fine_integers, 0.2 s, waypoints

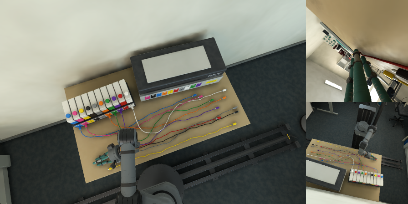R 386 329 23, -3 90 -43, 2 -43 -90, 27. Base. Camera 316 -45 1303, 26 -8 -96, -32 -95 -1
38586,32922,2263,-20124,-417,216,2731,0,0,0

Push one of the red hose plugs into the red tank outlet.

38586,32922,1963,-20155,-324,166,45,3,8,1
